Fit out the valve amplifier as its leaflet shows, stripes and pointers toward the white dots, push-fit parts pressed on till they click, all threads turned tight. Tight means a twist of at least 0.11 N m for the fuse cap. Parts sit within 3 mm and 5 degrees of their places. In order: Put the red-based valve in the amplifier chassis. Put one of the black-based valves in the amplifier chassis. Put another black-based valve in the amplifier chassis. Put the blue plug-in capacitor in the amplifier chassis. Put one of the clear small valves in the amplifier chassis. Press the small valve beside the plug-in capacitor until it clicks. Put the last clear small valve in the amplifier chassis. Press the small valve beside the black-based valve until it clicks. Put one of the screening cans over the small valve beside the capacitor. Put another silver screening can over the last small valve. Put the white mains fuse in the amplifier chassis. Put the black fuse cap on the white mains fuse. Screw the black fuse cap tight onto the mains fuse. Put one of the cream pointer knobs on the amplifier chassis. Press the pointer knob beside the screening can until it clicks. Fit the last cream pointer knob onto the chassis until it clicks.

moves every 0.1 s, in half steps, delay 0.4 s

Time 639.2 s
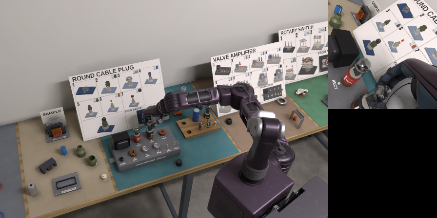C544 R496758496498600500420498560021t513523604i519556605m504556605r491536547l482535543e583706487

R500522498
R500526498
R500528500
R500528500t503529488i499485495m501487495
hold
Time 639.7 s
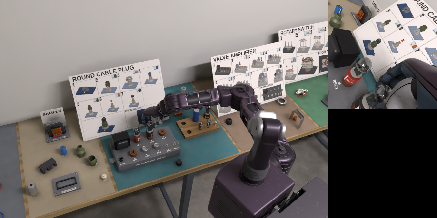C544 R496758496497600500420498560021t513523604i519556605m504556605r491536547l482535543e583707487

R500518498
R500508498
R498500498
R498494498
R500494496
R500494496
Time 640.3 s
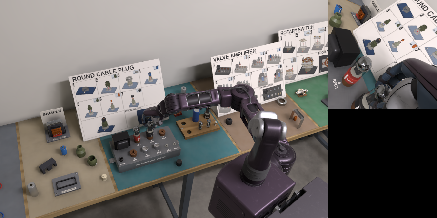C544 R496759496497600501420497560021t513523604i521556605m505556605r491536547l482535543e583708487

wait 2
R498498496t501515495i498492498m500493497
R498500496t500499500i500499500m500499500
Rt500498500i500502500m500502500
Rt500496500i500504500m500504500
Rt500492500i500508500m500509500r500500501l500500501
R500500498m500508500r500499504l500500503
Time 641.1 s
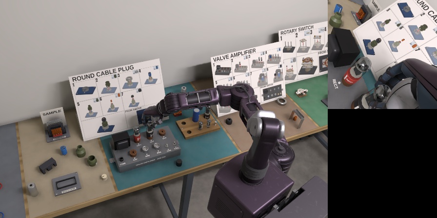C544 R496758496498600500420498560022t514522604i521557605m505557605r491536547l482535543e583707487

Rt499496500i499504500m500504500r500499503l500499503
Rr500499505l501498504
R500494498m500499500r500499504l500499503
R500482496r500499504
R502464498r500500502l500500501
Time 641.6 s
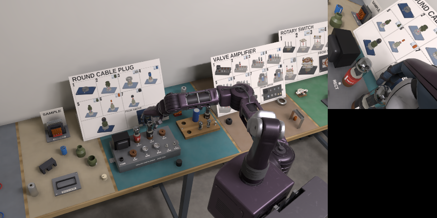C544 R496758496498600500420498560039t513514604i521565606m505566605r491535550l482535545e583707487

R504446500502502500500l500500501
R524448510506506504500t500496500i500504500m500504500e528466503
R561470527512514510500
R589492540516518514500t500497500i500503500
R601506548520522516500
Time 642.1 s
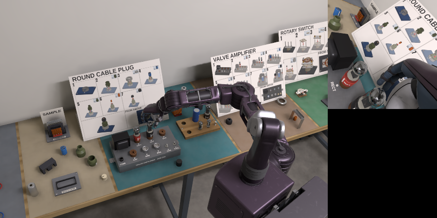C544 R496754496498600500420498560039t513514604i520565606m505565605r491534555l482534548e583705487

R601510548518522514500
R599508548516522512500
R599508550512522508500e590508482
R599508550508522506500
R597506550504522502500
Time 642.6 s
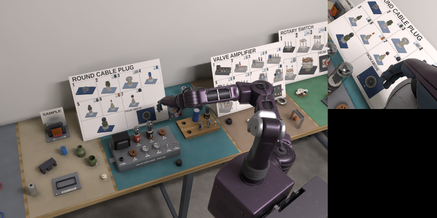C544 R515749506489598514430482570046t512510604i520569606m505569605r491534555l481534549e601704488

R597504552500522500500
R595500552494522498500
R595500550490522496500
R587500546490520494500
R575500541492518494500
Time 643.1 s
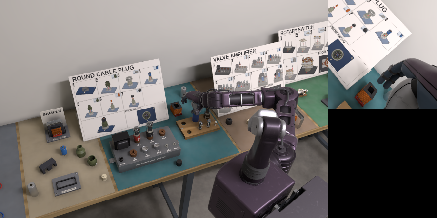C544 R541751520487596524447472580046t512510604i520569606m505569605r491534555l481534549e624707483

R555500531494514496500e522490490
R536500519496508496500
R520498510498504498500
hold
R500498500
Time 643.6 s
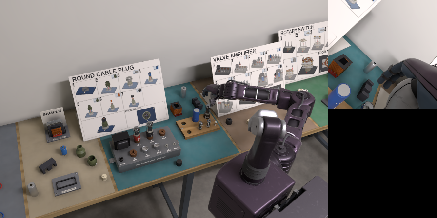C544 R563751532494598519461480590046t512510604i520569606m505569605r491534555l481534549e637706477

hold
hold
R496504500498500498500
R494508502494500498500
R490516504488500496500
R488524508482500494500
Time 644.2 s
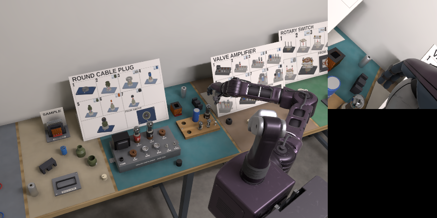C544 R567751535495598517464482591046t512510604i520569606m505569605r491534555l481534549e639705476

R488538510480500494500
R488552510482500494500
R492556504490500496500
R496550500t500506500i500495500m500495500l501499501
R500536498500500500500
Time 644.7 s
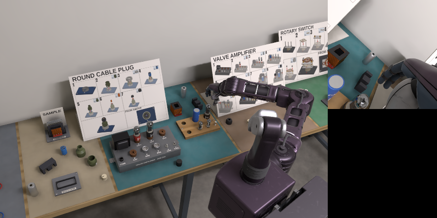C544 R566755536498600509463491593046t512510604i520569606m505569605r491534555l481534549e635705478

R500524496i500495500m500495500
Rt500504500i500494500m500495500
R500504498t500504500i500494500m500495500
Ri500494500m500495500
Rt500504500i500494500m500495500
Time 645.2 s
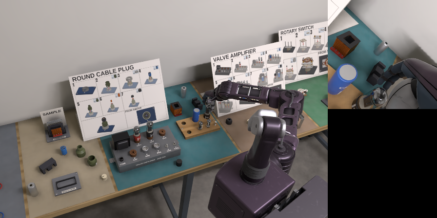C544 R565768537500600500463500593039t512514604i520565606m505565605r491534555l482533550e630709481

Rt500504500i500494500m500495500
Rt500499500i500499500m500495500
Rt500501500i500497499m500499500
Rt501513497i499493498m500496498r500500499l500500499
Rt502525493i498488496m500492496r500500497l500500498
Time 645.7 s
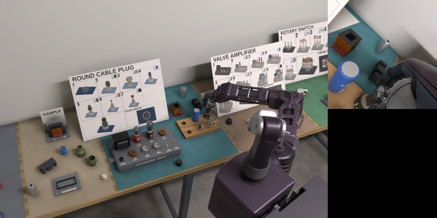C544 R565769537500600500463500593026t513519605i520557606m505558605r491534555l482533550e630709481

Rt502523493m500491496l501500498
Rt502522493i498488496m500490496l501500498
R498492498t503523493i498487496r500500498l501501498
R498482498t503523492m500489496r500500498
R498466498t503524492r500500498l500500498
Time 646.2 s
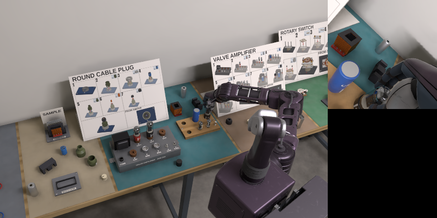C544 R565769537500600500463500593022t512520604i520555606m505556605r491534554l482533549e630709481

R500448496i498486496r500500498l500500498
R498428496t503525491m499488495r500500498
R496408496
R480412484500492500500t504526491i497486495m499487495r500501498l500501498e496468500
R451434467500478500500t504528489i497484494m499486494e486474506
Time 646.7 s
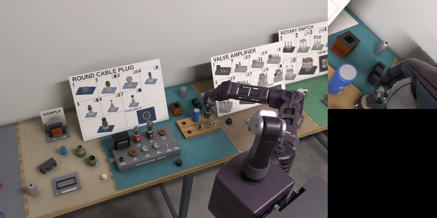C544 R565766537500600500463500593022t512521604i520555606m506556605r492534551l483533546e630708481

R429462453500468500500t504529489e474480511
R419484448500464500500t504529488r500501499l500501499
R417496446500464500500
R415500444500462500500
R415500444500462500500
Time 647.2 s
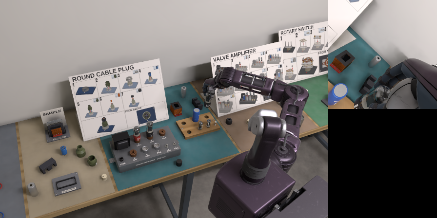C544 R560747534500600500457500590021t513521604i521554606m505555605r492535548l482534543e630702481

R417500444500462500500
R417498446498462500500
R417498446500462500500
R417500446500464500500e444494509
R421500446500464500500
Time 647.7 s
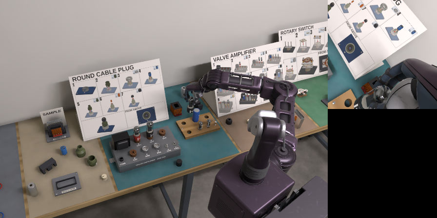C544 R539745521500600501429500571021t513521604i522554606m504555605r492535547l482535542e620701484

R431508451500468500500
R447524463500476502500
R468532477500486502500
R486530488
R498520496500498500500
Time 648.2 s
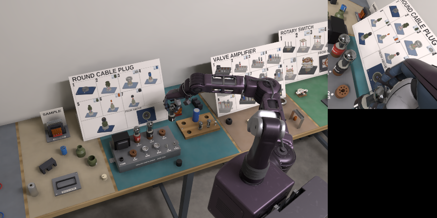C544 R517745507501600500410501543021t513521604i522554606m504555605r492535547l482535542e604700487

hold
Ri496483494r500501500
hold
hold
R500502498500502502500
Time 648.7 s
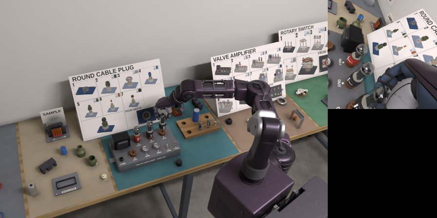C544 R509752502500600500405500532021t513521604i522554606m504555605r492535547l482535542e598704488

R500506496498504502500
R500508496498504502500
R500508496
R500510498500500502500
R500510498
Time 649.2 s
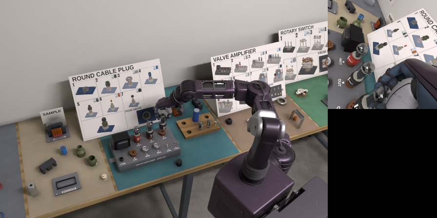C544 R509752502500600500405500532021t513521604i521555606m504555605r492536547l482535542e598704488

R500510498
R500510496
R500510496
R500508496
R500508498
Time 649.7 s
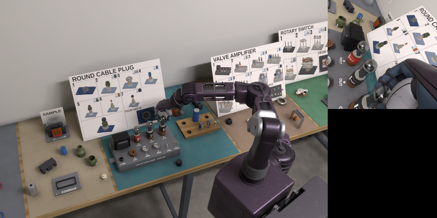C544 R509755502498600499406499534021t513521604i521555606m504555605r492536547l482535542e599706488

hold
hold
hold
R498506496
R498512496t502529489
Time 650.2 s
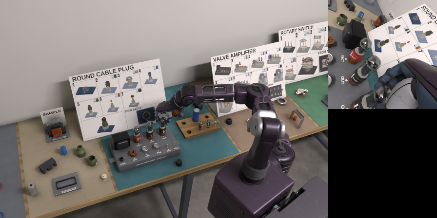C544 R510758502498600499406499534021t513521604i521555606m504555605r492536547l482535542e599707488

R500518498
R500522498
R500526498
R500528500
hold
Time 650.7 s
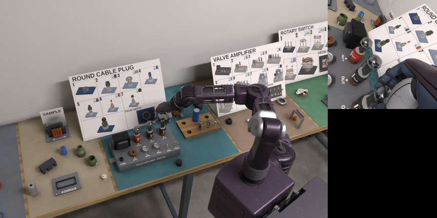C544 R509758502498600499406498534021t513521604i520554606m504555605r492536547l482535542e599708488

hold
R500516500
R500508500
R500500500e502490500
R500494500
R500494498
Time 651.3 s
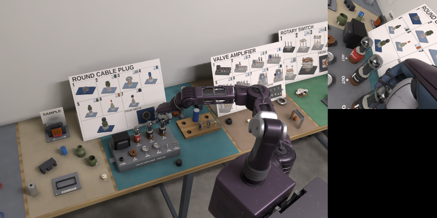C544 R509759502497600500406497534020t512521604i520554606m504555605r492536547l482535542e598709488

R500494498
hold
hold
R500498498t501515496i498492498m500493498
R500500498t500501500i500499500m500499500
Rt500498500i500502500m500502500
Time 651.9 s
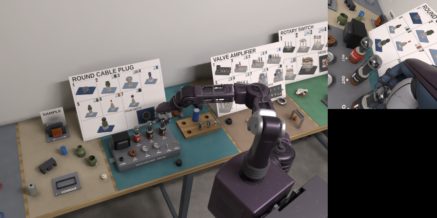C544 R509758502498600499406499534022t512521604i520555606m504556605r492536547l482535542e599707488

Rt500496500i500504500m500504500
Rt500492499i500511499m500510499r500500501l500500501
R500500498t500493500i499510499r500500503l500498504
Rt500497500i499506499m501504500r500499503l500499503
Ri499501500r500498505l501498505
R500492496i500499500r500499503
R500482496t500501500r500500503l501499503
R500462498r500500502
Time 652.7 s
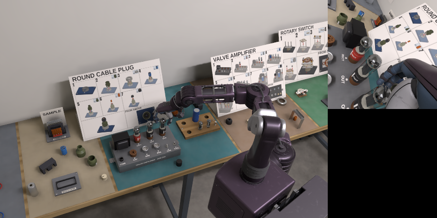C544 R510758502498600499406499534040t512513604i520565605m504565605r492536549l482534545e599707488

R500442498l500500501
R514438506506496502500t500495500i500505500m500505500l500500501
R538454521516486506500r500499501
R561476535524478510500
R571496543528474509500i500501500m500502500
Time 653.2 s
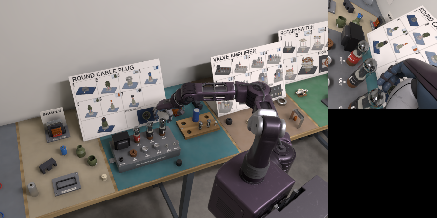C544 R510753502498600499406499534038t512514604i520565605m505564605r492535554l482533549e599705488

R577510546526472507500
R583518552522470506500
R589524558514468498500
R589528562506468490500
R581528558500468486500
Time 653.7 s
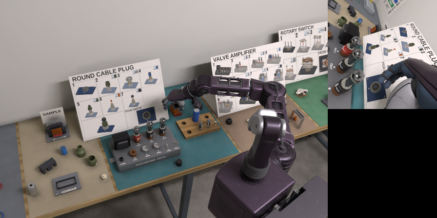C544 R522746511491598516402488517048t512509604i520570605m505569605r492534555l482533550e612703487

R567524549496472486500e498504500
R551518535496480488500
R534510523498486492500
R520506512498492494500
hold
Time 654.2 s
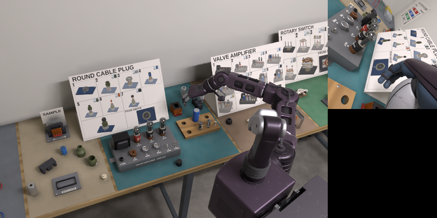C544 R545753526490598519401492489048t512509604i520569605m505570605r492534555l482533550e624708483

hold
R498498496502500500500
hold
hold
R500504498498500498500
